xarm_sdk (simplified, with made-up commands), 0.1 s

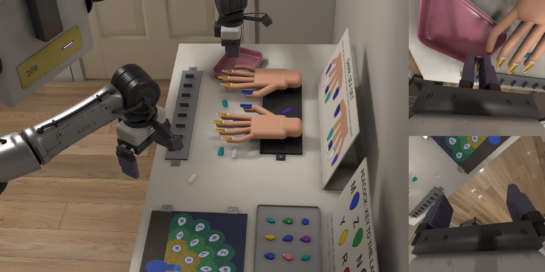R 506 -141 275, 0 0 -100, 0 -100 0, 94. L 300 470 86, -1 0 -100, 50 -87 0, 12. Base. Camera 1234 -854 1232, -46 58 -67, 81 58 -6
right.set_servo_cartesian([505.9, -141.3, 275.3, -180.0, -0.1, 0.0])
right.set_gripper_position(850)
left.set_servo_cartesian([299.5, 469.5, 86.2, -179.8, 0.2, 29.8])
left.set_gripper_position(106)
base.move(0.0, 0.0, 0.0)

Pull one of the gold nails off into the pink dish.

right.set_servo_cartesian([505.2, -141.5, 274.7, -180.0, 0.0, 0.0])
left.set_servo_cartesian([282.0, 481.1, 60.3, -179.7, 0.3, 29.8])
left.set_gripper_position(0)
base.move(-0.2, -0.2, 0.0)
